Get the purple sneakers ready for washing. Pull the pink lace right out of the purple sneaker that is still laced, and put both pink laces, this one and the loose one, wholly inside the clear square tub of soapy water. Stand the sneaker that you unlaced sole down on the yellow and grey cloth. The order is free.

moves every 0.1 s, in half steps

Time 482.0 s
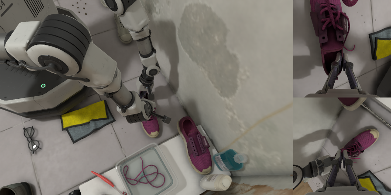C565 R517688328531586541470550419003e462573316 L503718351479593470405473483004e485597387

hold
hold
hold
hold
hold
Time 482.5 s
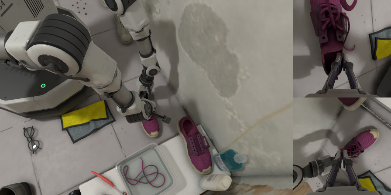C565 R517688329531586541470550419003e462573316 L503718351479593470405473483004e485597387

hold
hold
hold
hold
hold
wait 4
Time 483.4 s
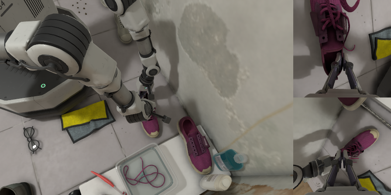C565 R517688329531586541470550419003e462573316 L503718351480593470405473483004e485597387

R500498500499498497500
R504500505498492495500
R508502509499486490500
R511506513497478485500
R514508515496472482500
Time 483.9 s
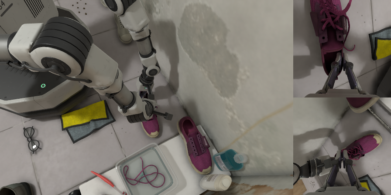C565 R519689331533584544484550415003e463575316 L503718351480593470405474483004e485597387

R515510518496470482500
R515510518497470480500
R514512520498470478500
R513512519498470478500
R510510515496470479500
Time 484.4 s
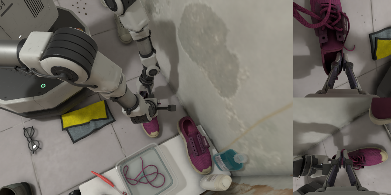C565 R523693335534579551517548414003e464581316 L503718351480593470405474483004e485597387

R510510515497470477500
R509510517498472478500
R507512516498472478500
R507512516497472477500
R507512516498470476500
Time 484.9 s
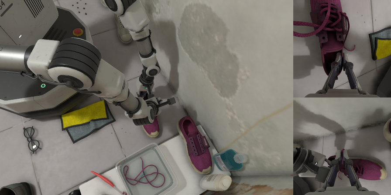C565 R525696339535574558548539421003e465588315 L503718351480593470405473482004e485597387

R507510513498472478500
R505512512498478483500
R507520516500486488500
R507526520
R506518515
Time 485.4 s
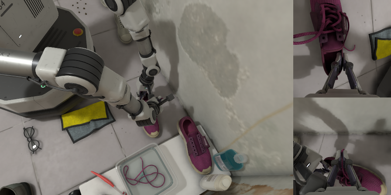C565 R527701343534570563562533429003e466596315 L503718351479593470405473482004e485597387

R502506505
hold
hold
R500498500500500500519
hold
hold
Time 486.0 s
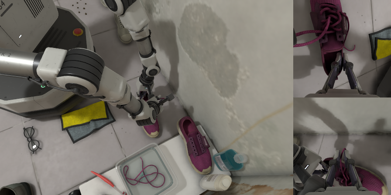C565 R527702344534570563562533429021e466597316 L503718351479593470405473482004e485597387

hold
hold
hold
hold
hold
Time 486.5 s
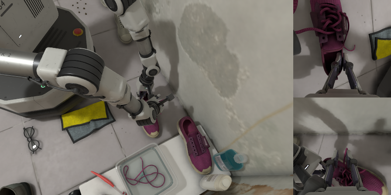C565 R527702344534570563562533429022e466597316 L503718351479593470405474483004e485597387

hold
hold
hold
R486490480499508502500
R470484460500518504500
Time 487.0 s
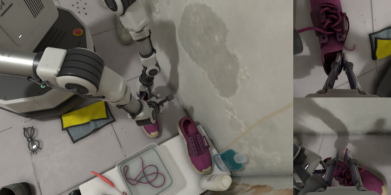C565 R526701342535570562561533428022e466596315 L503718351479593470405473483004e485597387

R459492451500524504500
R453508453500526504500
R454514460500524504500
R461512467500518504500
R477508480501510503500
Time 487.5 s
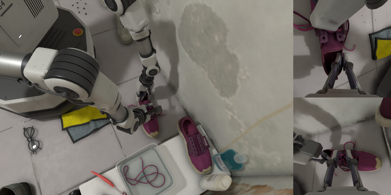C565 R515702331544572554543535417022e464589309 L503718351479593470405474483004e485597387

R491504492
hold
hold
hold
hold
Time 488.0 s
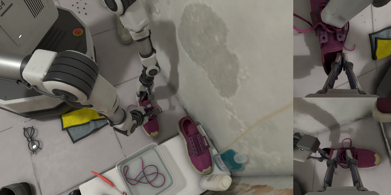C565 R514703330545572553542536417022e464589308 L503718351479593470405474483004e485597387

hold
hold
R500508504503504495491
R502520508505506487500
R502524508506506485500
R503522506507504488500
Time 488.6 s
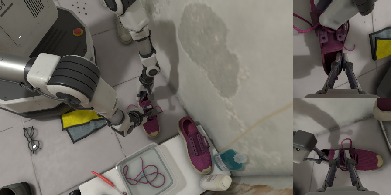C565 R515706331551567554542536416013e464594307 L503718351479593470405474483004e485597387

R505522507504504493500
R506522510
R502514508
hold
hold
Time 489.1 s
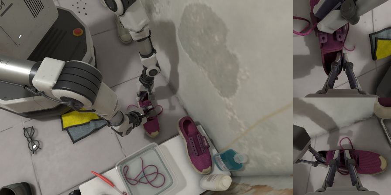C565 R516710332554564554541536416013e465599308 L503718351479593470405473482004e485597387

hold
hold
hold
R498502503500498500494
R500502504500498500494
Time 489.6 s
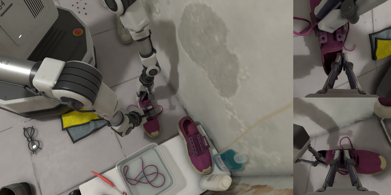C565 R516710332554564554542535416005e465599308 L503718351480593470405473482004e485597387

R500502504500500500495
hold
hold
hold
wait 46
R492488493
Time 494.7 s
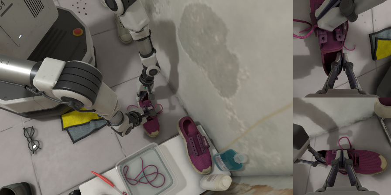C565 R515710333554564554541535416003e465599308 L503718351479593470405473482004e485597387

R487478486
R491480488
R496492495
hold
hold
R490494494
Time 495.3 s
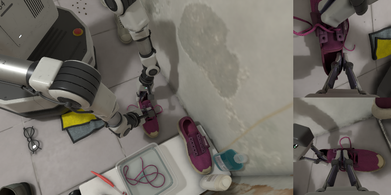C565 R514708331554564554542536416003e464596306 L503718351479593470405474483004e485597387

R481492489
R484492491
hold
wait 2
R497496496500500500517
hold
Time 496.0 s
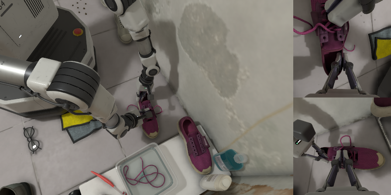C565 R512707330554564554541536416005e464595305 L503718351480593470405474484004e485597387

hold
hold
hold
hold
hold
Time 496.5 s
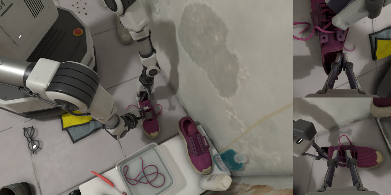C565 R511707329554564554541536416020e464595304 L503718351480593470405474483004e485597387

hold
hold
hold
hold
R503486502
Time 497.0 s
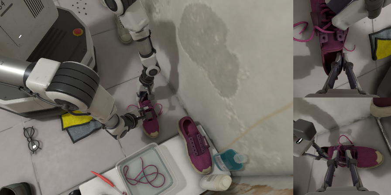C565 R511707329554564554541536416020e464595304 L503718351480593470405474483004e485597387

R508474502
R506478501
R502490501
hold
hold
hold
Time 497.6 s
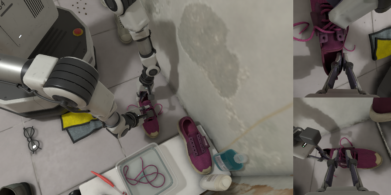C565 R512703329554564554541536416020e464592305 L503718351480593470405474483004e485597387

R506500506497494505500
R514500508494490510500
R519498511493486512500
R521496512492486514500
R519496511491488511500
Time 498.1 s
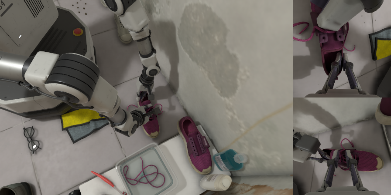C565 R516703332544571556546536419020e464591308 L503718351480593470405474483004e485597387

R514498508493492508500
R507500504
R502498501499498502500
hold
hold
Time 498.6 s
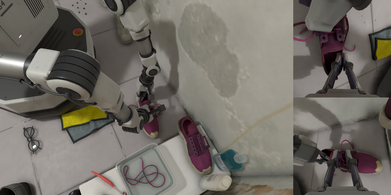C565 R518703332539574555548535419020e465591310 L503718351480593470405474483004e485597387

hold
R500502500500500500494
R503506499
hold
hold
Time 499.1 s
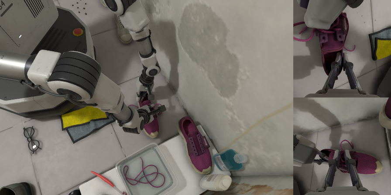C565 R518704332538574555548535420014e465592309 L503718351480593470405474483004e485597387

hold
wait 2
R500508504
R498514508
R498518508
R499516506
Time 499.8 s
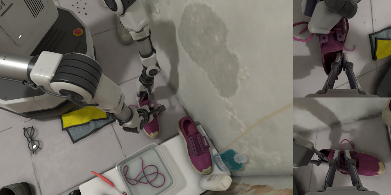C565 R518707334539574555548535420014e465595310 L503718351480593470405474483004e485597387

R499510506
hold
R500500500
hold
hold
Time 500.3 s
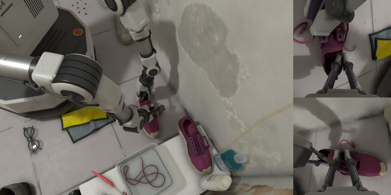C565 R518708334539574555548535420014e465596310 L503718351479593470405473482004e485597387

hold
hold
hold
R499500502500500500510
R498500503
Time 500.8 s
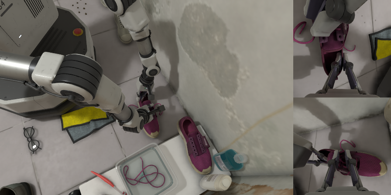C565 R518708334539574555548535420024e465596310 L503718351480593470405474483004e485597387

hold
hold
hold
hold
hold
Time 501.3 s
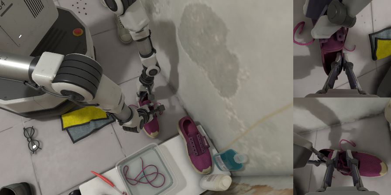C565 R518708334539574555548535420024e465596311 L503718351480593470405474483004e485597387

hold
hold
hold
hold
R498498503500500500476
R497498505
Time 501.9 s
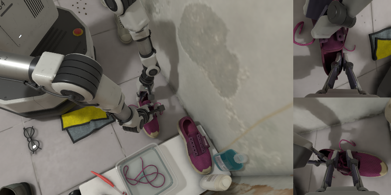C565 R518708335538574555548536420020e465596311 L503718351480593470405474483004e485597387

hold
hold
hold
hold
hold
